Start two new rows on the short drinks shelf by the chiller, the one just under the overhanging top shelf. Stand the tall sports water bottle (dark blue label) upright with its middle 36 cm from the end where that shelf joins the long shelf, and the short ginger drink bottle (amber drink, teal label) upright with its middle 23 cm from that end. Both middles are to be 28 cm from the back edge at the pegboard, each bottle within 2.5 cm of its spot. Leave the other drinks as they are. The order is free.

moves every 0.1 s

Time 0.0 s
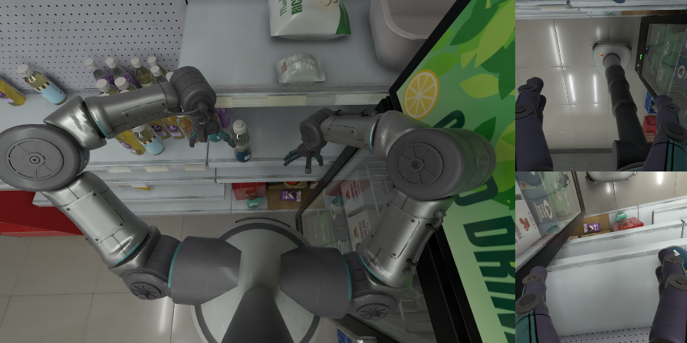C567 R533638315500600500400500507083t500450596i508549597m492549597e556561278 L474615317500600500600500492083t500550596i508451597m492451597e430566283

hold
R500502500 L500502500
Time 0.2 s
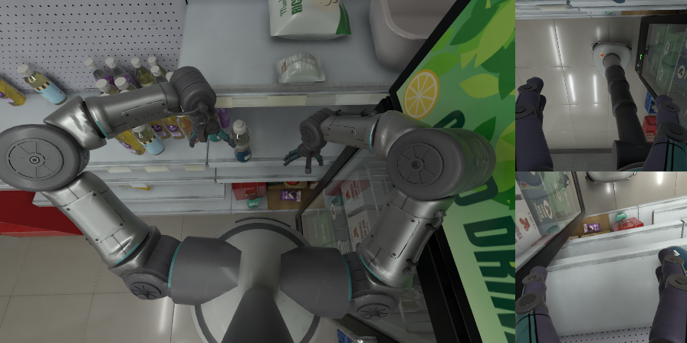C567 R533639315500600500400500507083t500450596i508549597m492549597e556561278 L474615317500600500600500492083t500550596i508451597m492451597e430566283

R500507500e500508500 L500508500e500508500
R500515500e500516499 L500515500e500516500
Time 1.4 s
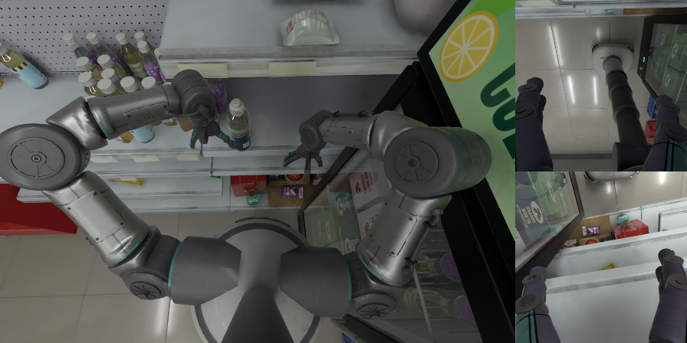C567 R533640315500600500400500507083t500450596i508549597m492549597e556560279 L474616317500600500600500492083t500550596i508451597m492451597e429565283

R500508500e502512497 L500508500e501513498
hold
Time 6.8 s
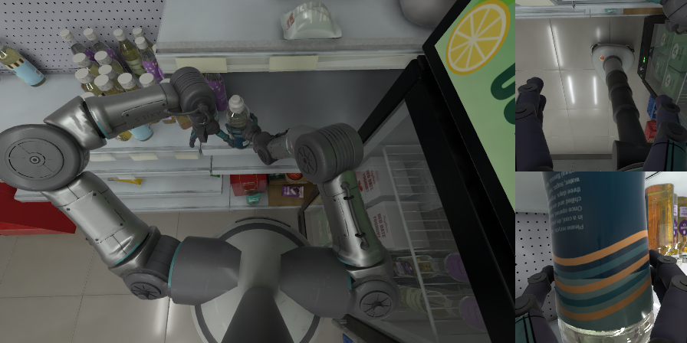C567 R487640350445534576419500442068t500459596i508538597m492538597e530580291 L474615317500600500600500492083t500550596i508451597m492451597e430566283

Rt500503500i500495500m500495500
Rt500503500i500495500m500501500
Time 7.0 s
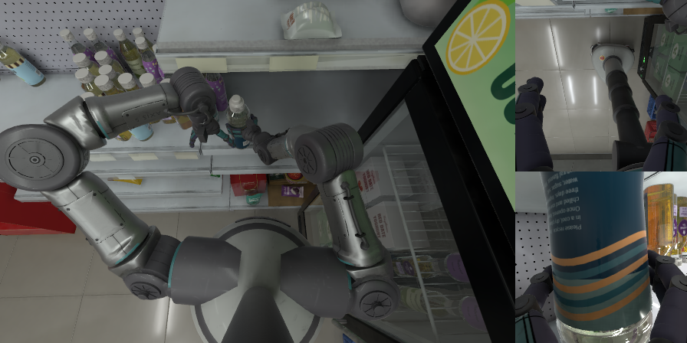C567 R487640350445534576419500442064t500461596i508536597m492537597e530580291 L474615317500600500600500492083t500550596i508451597m492451597e430566283

Rt500503500i500501500m500501500
Rt500503500i500501500
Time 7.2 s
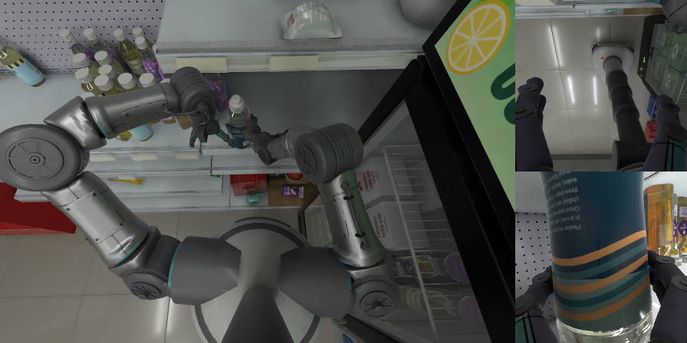C567 R487640350445534576419500442064t500462596i508537597m492538597e530580291 L474615317500600500600500492083t500550596i508451597m492451597e430566283

Rt500504500i500495500m500495500
Rt500517500i500484500m500485500
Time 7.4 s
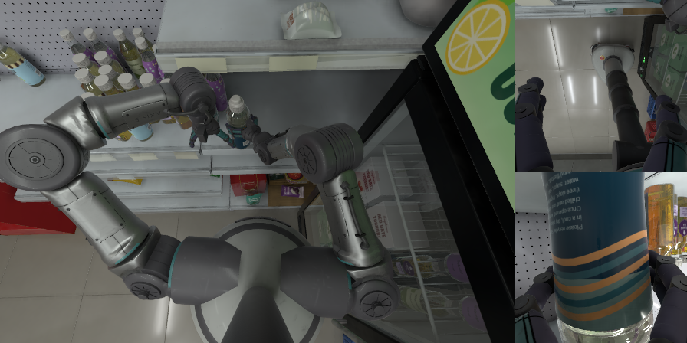C567 R487640350445534576419500442062t500463596i508536597m492537597e530580291 L474615317500600500600500492083t500550596i508451597m492451597e430566283

Rt500529496i500474498m500475499
R500497500t500532494i500473497m500474498
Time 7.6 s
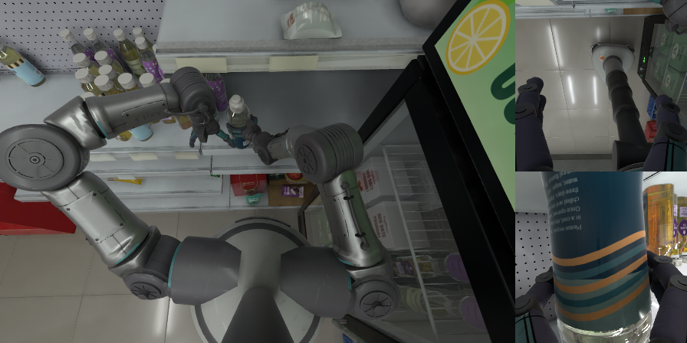C567 R487640350445534576419500442058t500465597i508534597m492535597e530580291 L474615317500600500600500492083t500550596i508451597m492451597e430566283

R501494500t500533492i500473496m500474497e504496499
R501490500e507495499
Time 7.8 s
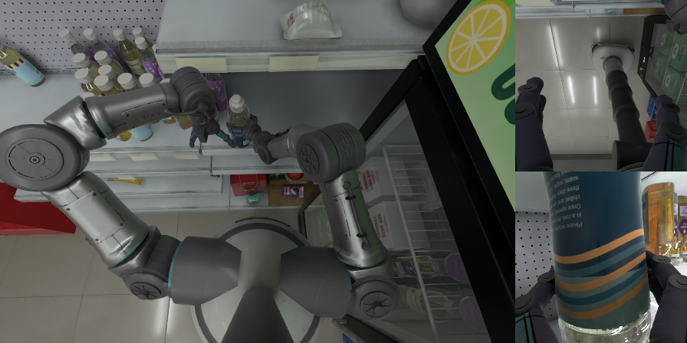C567 R487638350445535576419500442057t500466596i508534597m492534597e530579291 L474615316500600500600500493083t500550596i508451597m492451597e430566283

R500489499i500473495e507494498
R500490498m500474496e505495499
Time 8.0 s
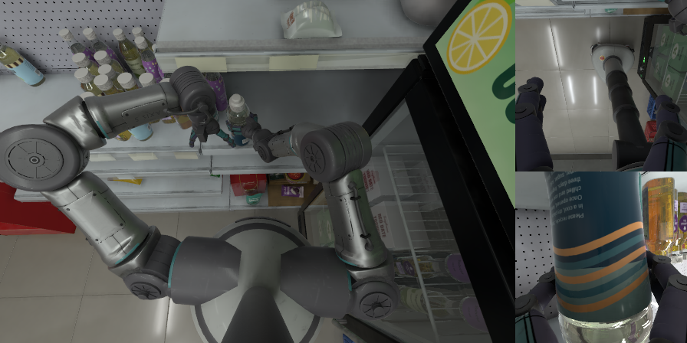C567 R487636350445534576419500442057t500466596i508534597m492534597e532578291 L474615316500600500600500492083t500550596i508451597m492451597e430566283

hold
hold
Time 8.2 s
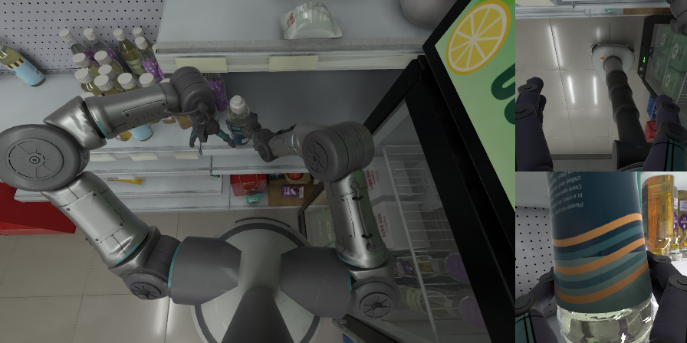C567 R487636350445534576419500442057t500466596i508534597m492534597e532577291 L474615316500600500600500492083t500550596i508451597m492451597e430566283

hold
hold
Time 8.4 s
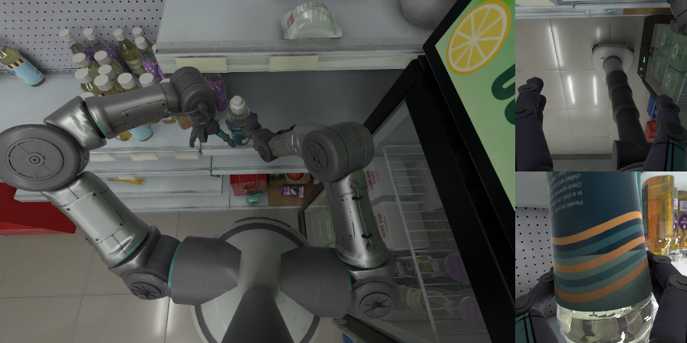C567 R487636350445534576419500442057t500466596i508534597m492534597e532577291 L474615316500600500600500492083t500550596i508451597m492451597e430566283

hold
hold
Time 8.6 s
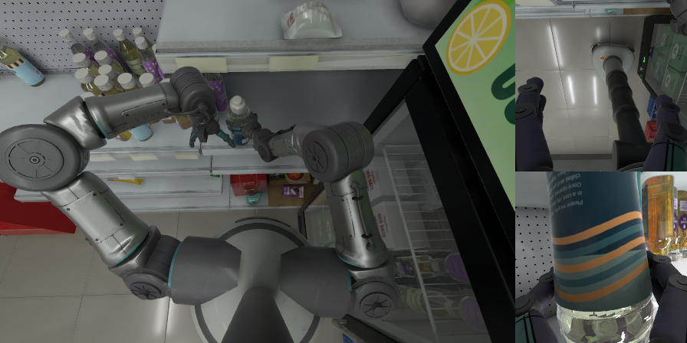C567 R487636350445534576419500442057t500466596i508534597m492534597e532577291 L474615316500600500600500492083t500550596i508451597m492451597e430566283

R501497499
hold
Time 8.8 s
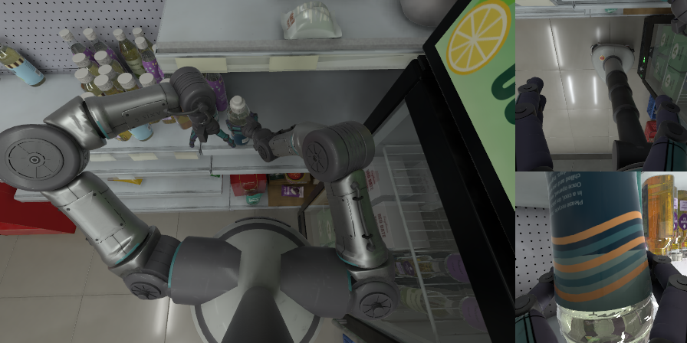C567 R487635350445534576419500442057t500466596i508534597m492534597e533577291 L474615316500600500600500492083t500550596i508451597m492451597e430566283

R500498499
hold
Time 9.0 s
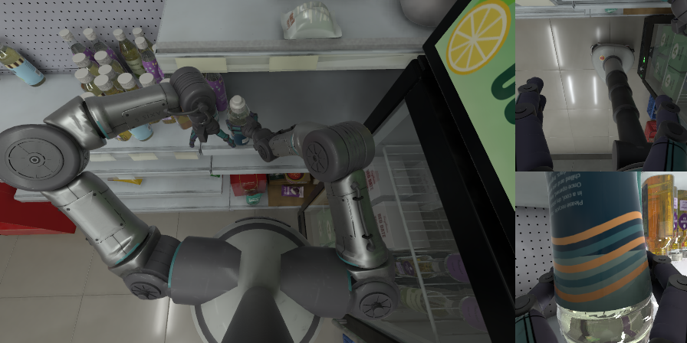C567 R487635350445534576419500442057t500466596i508534597m492534597e532577291 L474615316500600500600500492083t500550596i508451597m492451597e430566283

hold
R502495500500501500500
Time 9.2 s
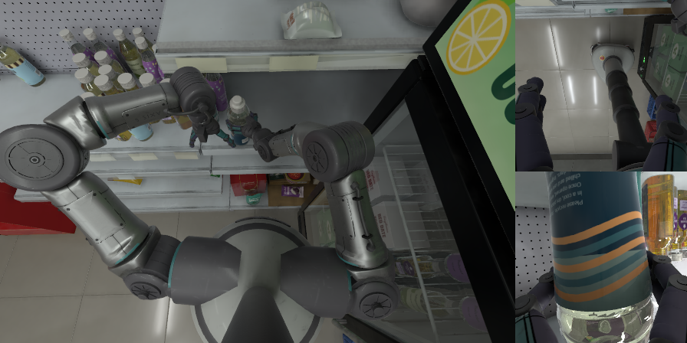C567 R487635350445534576419500442057t500466596i508534597m492534597e532577291 L474615316500600500600500492083t500550596i508451597m492451597e430566283

R504492500e508496500
R512492503500503500500e515497502
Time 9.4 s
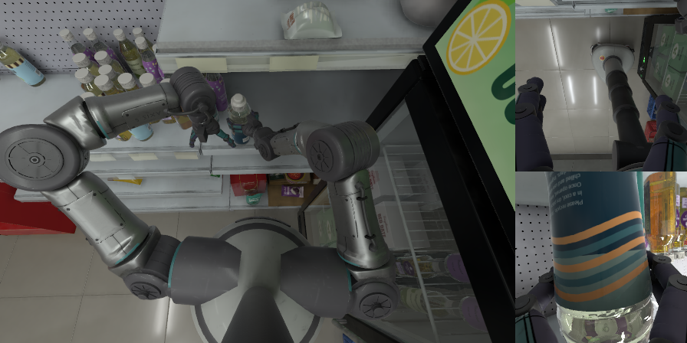C567 R488634350446534577418500443057t500466596i508534597m492534597e534576291 L474615316500600500600500492083t500550596i508451597m492451597e430566283

R521495507500505500500
R530497510500507500500
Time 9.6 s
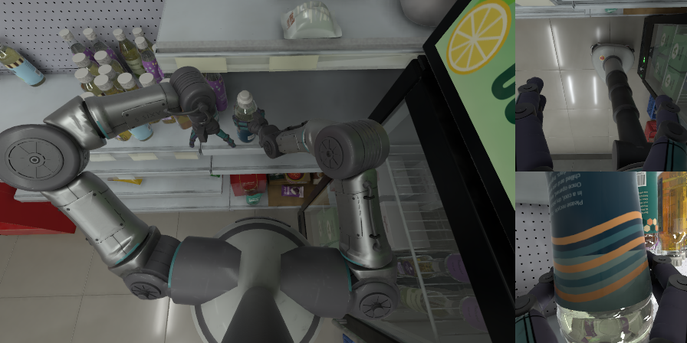C567 R494633352450535579415500447057t500466596i508534597m492534597e537575291 L474615316500600500600500492083t500550596i508451597m492451597e430566283

R537498512500508500500
R540498513500509500500
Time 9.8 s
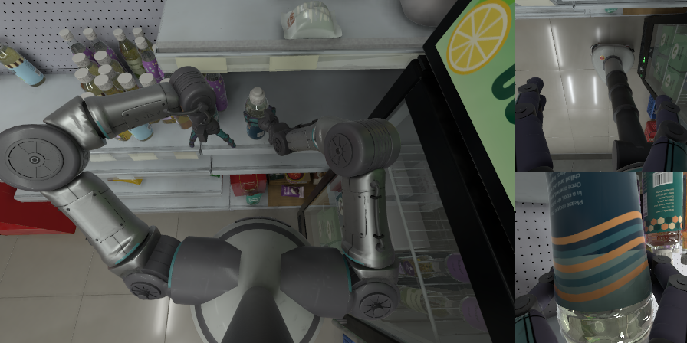C567 R502633355455535582412500452057t500466596i508534597m492534597e541575291 L474615316500600500600500492083t500550596i508451597m492451597e430566283

R541498513500509500500
R540498513501509500500
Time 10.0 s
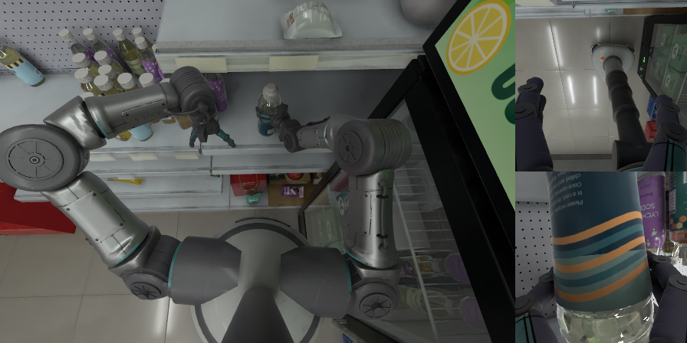C567 R512633359461535585409500459057t500466596i508534597m492534597e545575292 L474615316500600500600500492083t500550596i508451597m492451597e430566283

R540498514501510500500
R541498514500510500500
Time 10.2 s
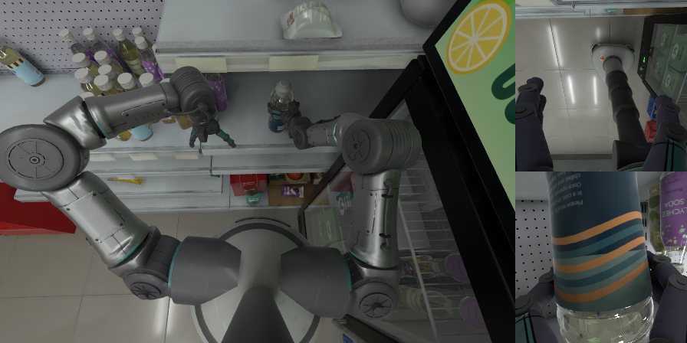C567 R521633362468534588406500466057t500466596i508534597m492534597e549575292 L474615316500600500600500492083t500550596i508451597m492451597e430566283

R540498513500509500500
R538498512500509500500
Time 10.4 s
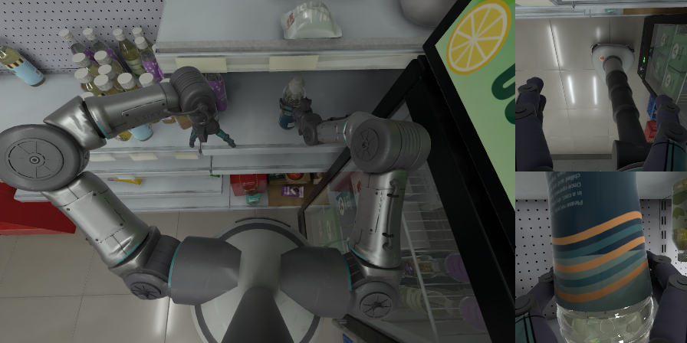C567 R529633365474534590404500472057t500466596i508534597m492534597e552576292 L474615316500600500600500492083t500550596i508451597m492451597e430566283

R534499511500508500500
R524503508500506500500
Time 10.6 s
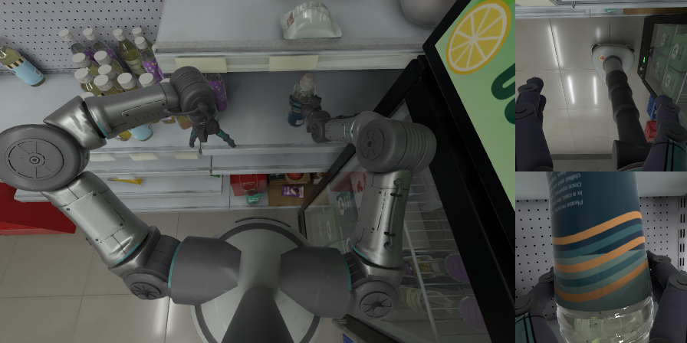C567 R537633368479534592403500478057t500466596i508534597m492534597e555577292 L474615316500600500600500492083t500550596i508451597m492451597e430566283

R515507505500504500500
R507508502
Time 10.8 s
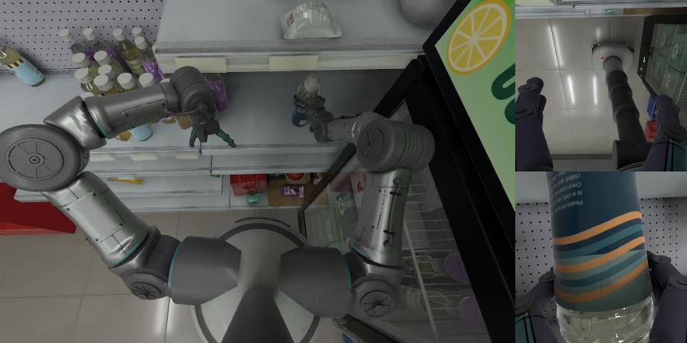C567 R539635369481534592402500480057t500466596i508534597m492534597e556578293 L474615316500600500600500492083t500550596i508451597m492451597e430566283

R503507500
hold
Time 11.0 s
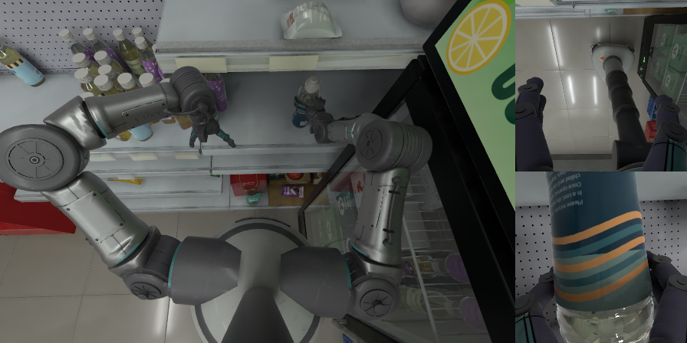C567 R540637369481534592402500480057t500466596i508534597m492534597e557580294 L474615316500600500600500492083t500550596i508451597m492451597e430566283

hold
R499499499
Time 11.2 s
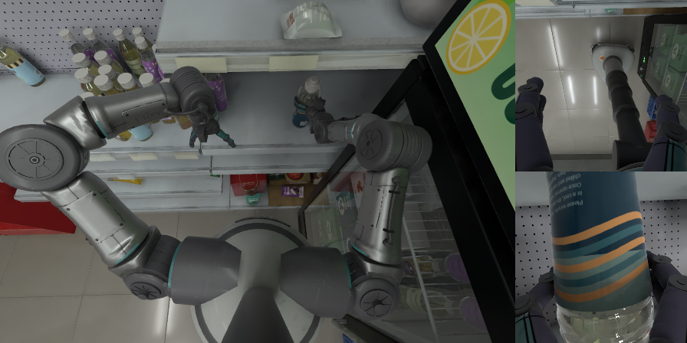C567 R540637369481534592402500480057t500466596i508534597m492534597e557580294 L474615316500600500600500492083t500550596i508451597m492451597e430566283

hold
hold
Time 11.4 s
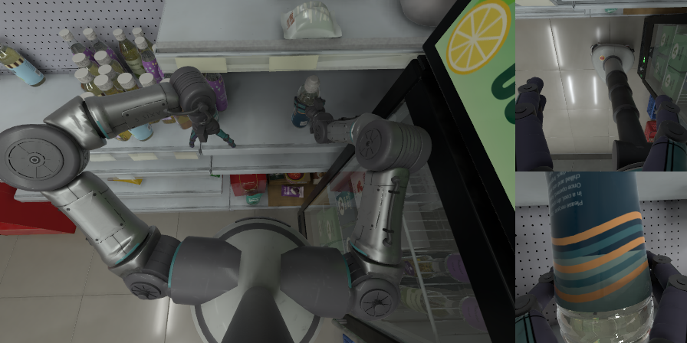C567 R540637369481534592402500480057t500466596i508534597m492534597e556580294 L474615316500600500600500492083t500550596i508451597m492451597e430566283

R500496498
R500494499500501500500
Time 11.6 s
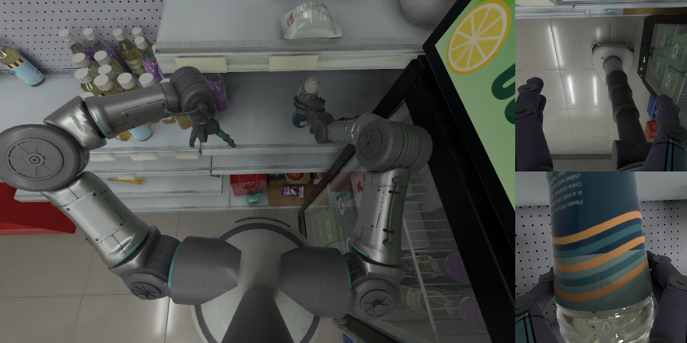C567 R540636369481535592402500480057t500466596i508534597m492534597e556580294 L474615316500600500600500492083t500550596i508451597m492451597e430566283

R499494500499503500500
R498496499498505500500
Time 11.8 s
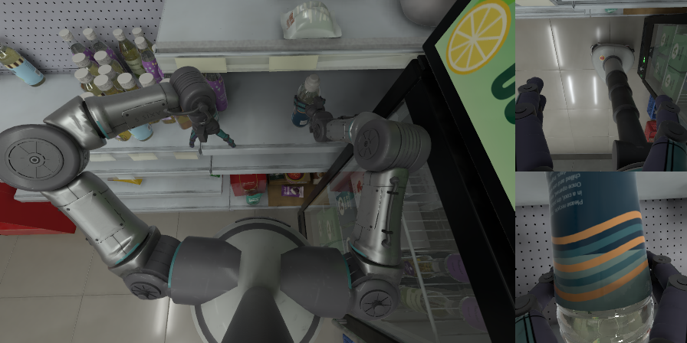C567 R539636369484536592401500483057t500466596i508534597m492534597e555579294 L474615316500600500600500492083t500550596i508451597m492451597e429566283

R498497499496507501500
R498497500495509501500
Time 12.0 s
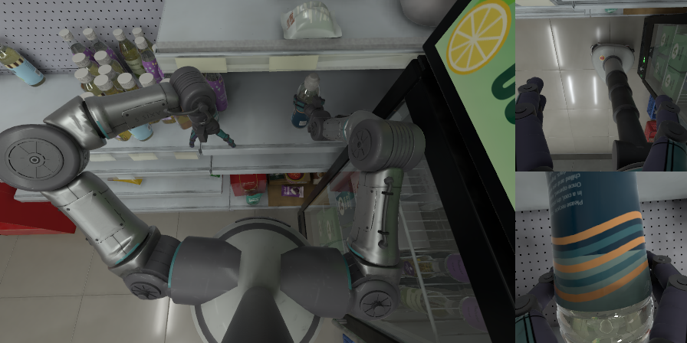C567 R539635369489539592401498489057t500466596i508534597m492534597e552578293 L474615316500600500600500492083t500550596i508451597m492451597e430566283

R498498500496508500500
R498499499498506500500
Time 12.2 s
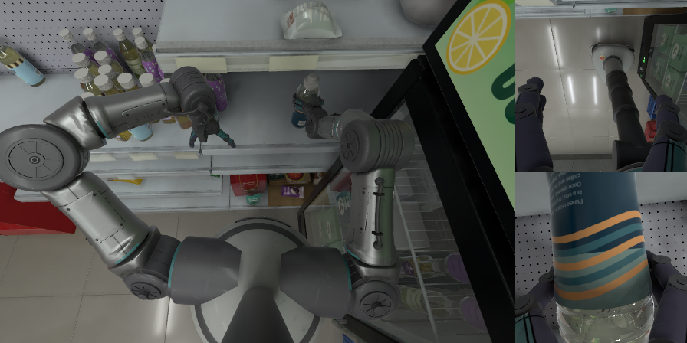C567 R539636369494541591400498495057t500466596i508534597m492534597e548577293 L474615316500600500600500492083t500550596i508451597m492451597e430566283

R499501499499504500500
R500503499499502500500
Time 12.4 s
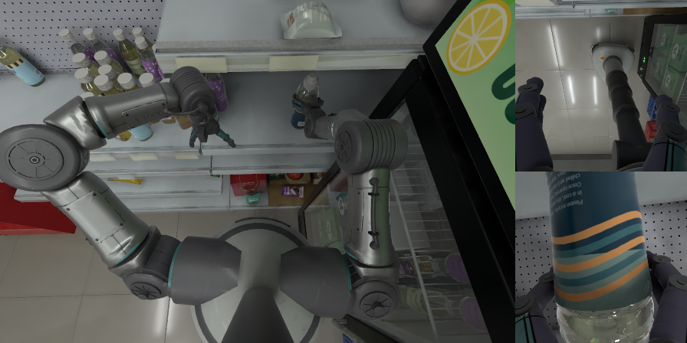C567 R539636369497542591400498497057t500466596i508534597m492534597e545577293 L474615316500600500600500492083t500550596i508451597m492451597e430566283

R500502499
hold
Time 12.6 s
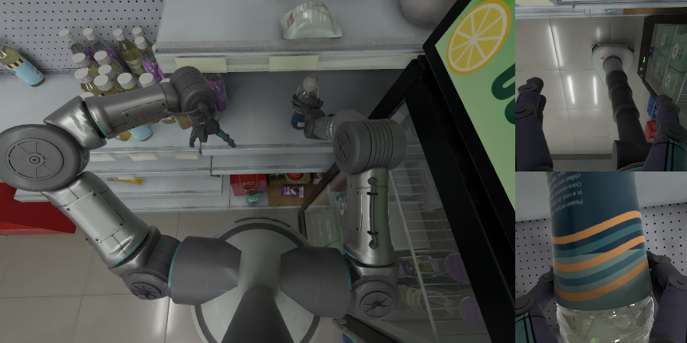C567 R539637369497542591400498498057t500466596i508534597m492534597e545577293 L474615316500600500600500492083t500550596i508451597m492451597e430566283

hold
R500500499t500525496i500480497m500481498 L498502502502499501500t500498500i500502500m500502500
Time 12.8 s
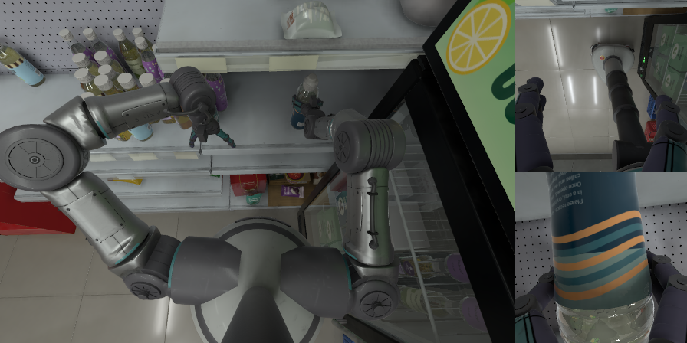C567 R539637369497542591400498498057t500466596i508534597m492534597e545577293 L473615317500600501600500493083t500550596i508451597m492451597e430566283

Rt500509500i500493500m500493500 L496505506504499502500t500495502i500504502m500504502
R500500499t500499500i500501500m500501500 L493510511506498504500t500481505i500514504m500514504
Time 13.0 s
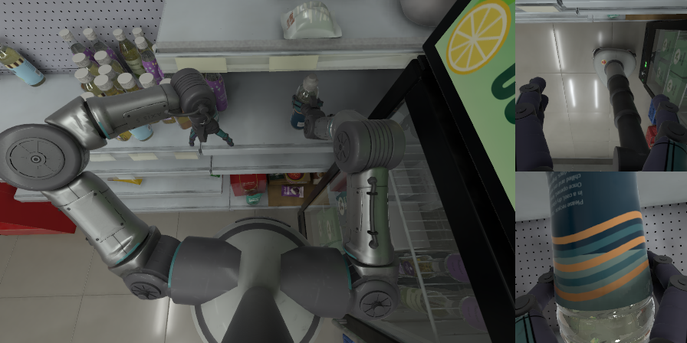C567 R539637369497542591400498498059t500465596i508535597m492536597e545578294 L472617319498600504600503494082t500547597i508453598m492453598e430566283

L490515516509497506500t500498500i500501500m500501500
R500499499 L487518521512496507500t500488502i500510502m500510502
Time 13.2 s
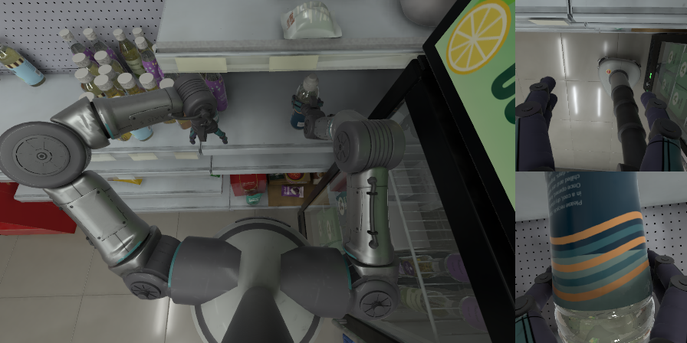C567 R539637369497542591400498498063t500462596i508536597m492537597e545578294 L470621323492599512600508497071t500540599i508458599m492458599e430566284

Rt500501500i500500501m500500501 L485519524515496508500t500477499i500518501m500518501
Rt500499500i500502500m500502500 L486519525516496508500t500503499i500497499m500497499
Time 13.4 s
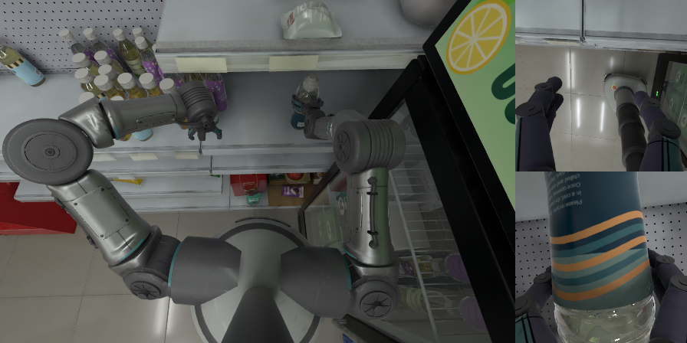C567 R539637369497542591400498498064t500462596i508537597m492538597e545578293 L466625329486596523599515502049t500528600i508468600m492468600e431567285

Rt500494500i500506500m500506500 L487517524516496507500t500514496i500490497m500490497
R500499498t500490500i500509500m500510500 L489515523516496505500
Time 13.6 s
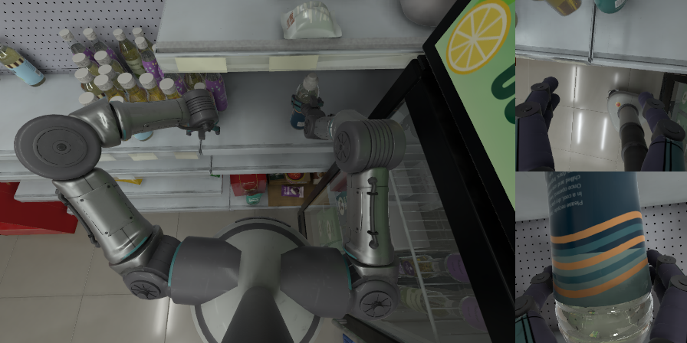C567 R539637369497542591400498498070t500459596i508540597m492541597e545578294 L463629335480592534598519507071t500541598i508458599m492458599e433567286

R500499498t500488499i500511499m500510499 L490514522517497504500
R500497495t500492500i500507500m500506500 L492513521518497503500
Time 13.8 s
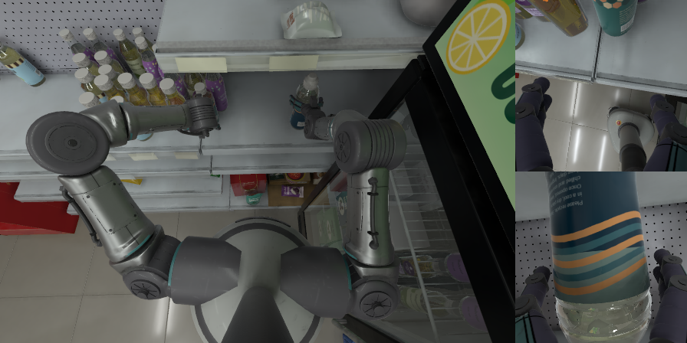C567 R539637369497542591400498498083t500451596i508547597m492548597e545577293 L461632340477586545597520512080t500546596i508455597m492455597e434567288

R500495489t500497500m500502500 L493512520518498502500
R501491481i500501500e505485490 L495510518518499500500
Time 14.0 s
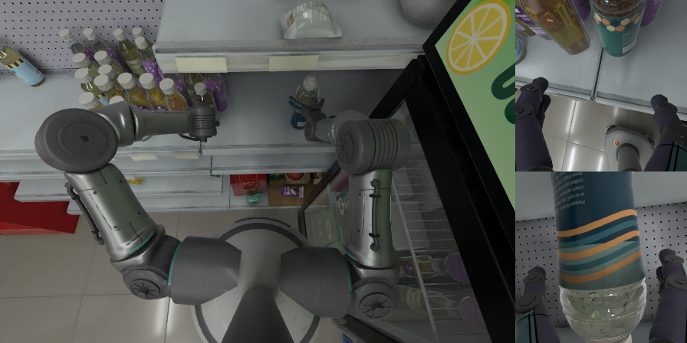C567 R539635366497542591400498498083t500449596i508549597m492549597e545575292 L460634344475579556597520516081t500547596i508454597m492454597e436568289

R501487474 L497508516518499499500
R501486470 L499506515518500498500
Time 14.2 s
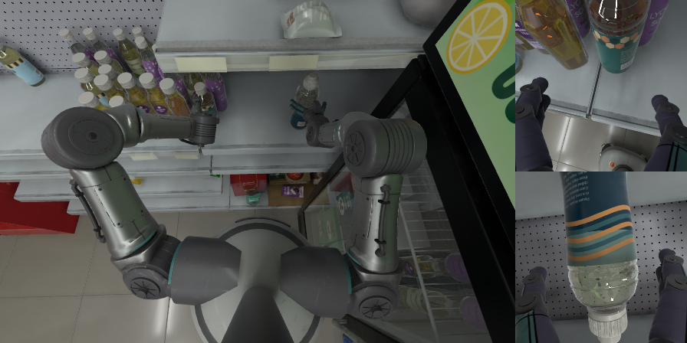C567 R539632359497542591400498498083t500450596i508549597m492549597e546571289 L459636348475571566597516519081t500547596i508454597m492454597e437570291

R501486469 L500505513517501497500
R501486470 L501504511517501497500
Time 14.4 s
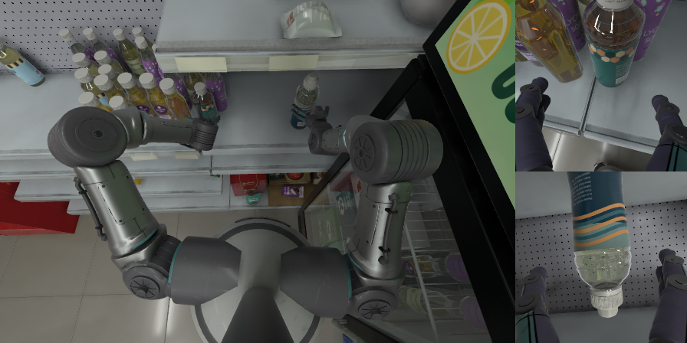C567 R539629353497542591400498498083t500450596i508549597m492549597e547566285 L459637351478562575597511520082t500547596i508454597m492454597e436572293

R500487472 L501503510517501496500
R501490479 L502502508516502496500
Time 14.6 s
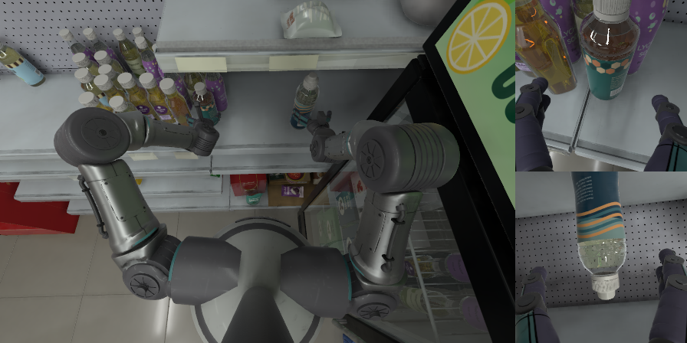C567 R539627347497542591400498497083t500450596i508549597m492549597e546562280 L460637353480553583598506520082t500547596i508454597m492454597e435575295

R501493486 L502501506514502496500
L502500504509501497500
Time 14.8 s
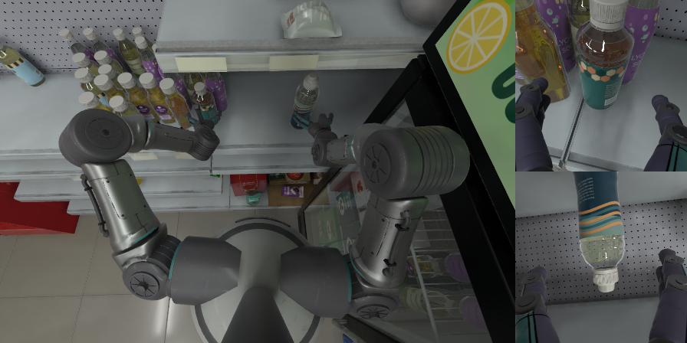C567 R540625344497542591400498498083t500450596i508549597m492549597e547560278 L460637354483545588598501519082t500547596i508454597m492454597e434578296

R500499498 L501499502505501499500
L500499501503500500500
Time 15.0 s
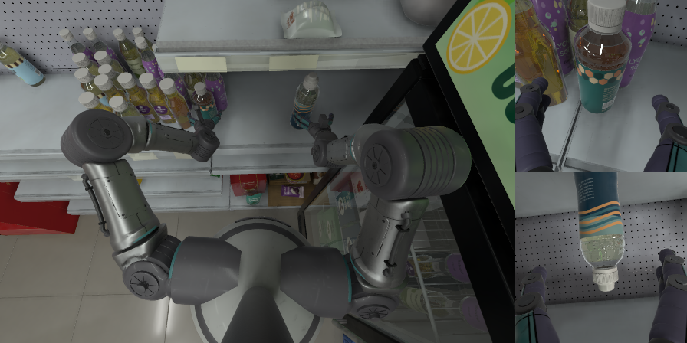C567 R540625344497542591400498498083t500450596i508549597m492549597e547559277 L460637355484543589598500518082t500547596i508454597m492454597e434579297

hold
hold
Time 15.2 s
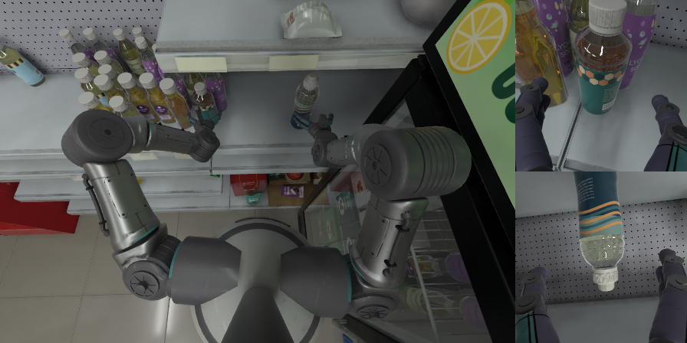C567 R540625344497542591400498498083t500450596i508549597m492549597e547559278 L460637355483542589598500519082t500547596i508454597m492454597e434579297

L500502502501500500500t500498501i500501500m500501500
L499505506502500500500t500495501i500502500m500502500
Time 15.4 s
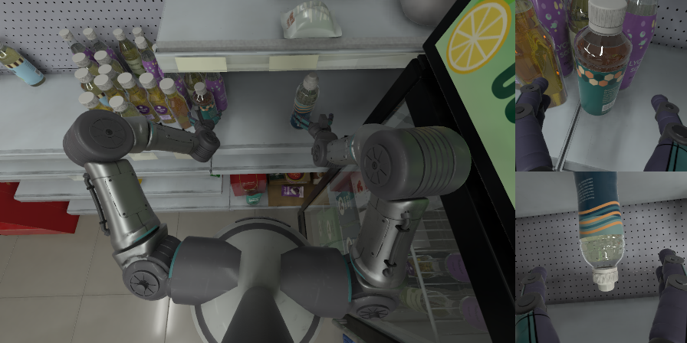C567 R540625344497542591400498498083t500450596i508549597m492549597e547559278 L460638356483541590598500519080t500546596i508455597m492455597e434580297

L497508513504500501500t500485502i500510502m500510502
L495511519505500501500t500499500i500501500m500501500
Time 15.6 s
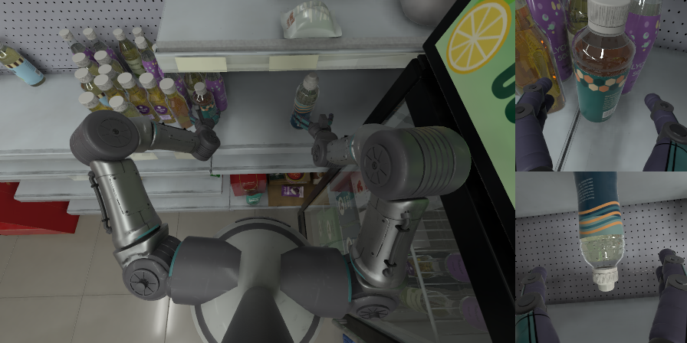C567 R540625344497542591400498498083t500450596i508549597m492549597e547559278 L459640359483538591598500519068t500538597i508459598m492459598e435582299

L495512523505500501500t500491501i500507501m500507501
L495511523t500507499i500497499m500497499
